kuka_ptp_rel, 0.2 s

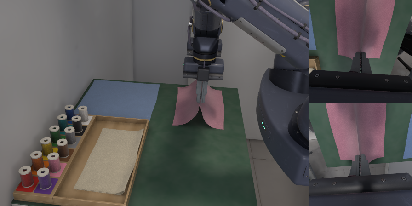R joints 10 25 3 129 -45 31 -58, 340 -248 79, 0 0 -100, 100 0 0, 2. L joints -15 61 38 106 -62 57 2, 341 -78 79, 0 0 -100, -100 0 0, 2. Torso joints 542. Base. Camera 365 810 570, 11 -86 -50, -99 -13 1

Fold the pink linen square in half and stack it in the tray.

R: PTP_REL {A1 0.44, A2 -3.23, A3 2.23, A4 -0.41, A5 3.44, A6 3.62, A7 -2.68}
R: GRIP(0.0)
L: PTP_REL {A1 0.65, A2 -2.19, A3 2.00, A4 0.07, A5 2.02, A6 2.16, A7 -1.24}
L: GRIP(0.0)
